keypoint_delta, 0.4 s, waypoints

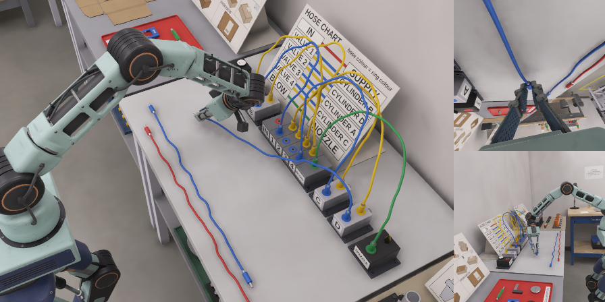R -69 1073 1062, -48 76 44, -62 7 -79, 12. Base. Camera 1121, 0 76 65, 100 0 0

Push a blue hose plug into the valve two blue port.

R501435483546535464570540479 B500500500
